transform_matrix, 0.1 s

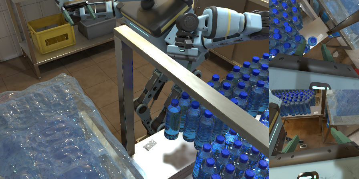R 438 -71 366, -6 81 -59, 99 13 9, 110. L 302 458 300, 38 33 -86, 67 -75 0, 52. Camera 887 1053 949, -41 -64 -65, -83 55 -1
right matrix: -0.152 0.987 -0.055 0.438 0.572 0.133 0.809 -0.071 0.806 0.092 -0.585 0.366; gripper: 0.110
left matrix: 0.643 0.666 0.378 0.302 0.577 -0.746 0.332 0.458 0.503 0.005 -0.864 0.300; gripper: 0.052

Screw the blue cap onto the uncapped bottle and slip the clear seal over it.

left matrix: 0.643 0.665 0.379 0.301 0.577 -0.747 0.332 0.457 0.503 0.005 -0.864 0.305
